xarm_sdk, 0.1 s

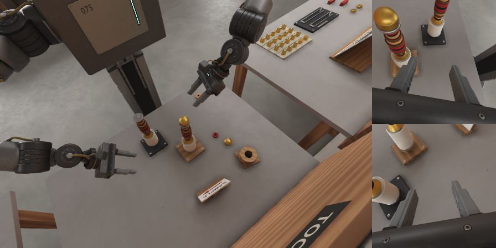R 457 -220 138, 32 63 -71, 89 -45 0, 54. L 422 99 237, -21 -68 -70, -96 29 0, 53. Base. Camera 788 -123 756, -48 22 -85, 57 81 -11
right.set_servo_cartesian([456.7, -219.6, 137.9, -180.0, -45.1, 63.0])
right.set_gripper_position(421)
left.set_servo_cartesian([421.5, 99.4, 237.0, 179.8, -45.3, -106.8])
left.set_gripper_position(408)
base.move(0.0, 0.0, 0.0)

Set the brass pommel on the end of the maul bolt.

right.set_servo_cartesian([456.8, -219.7, 137.8, -180.0, -45.0, 62.9])
left.set_servo_cartesian([461.6, 137.8, 198.1, 180.1, -44.8, -96.4])
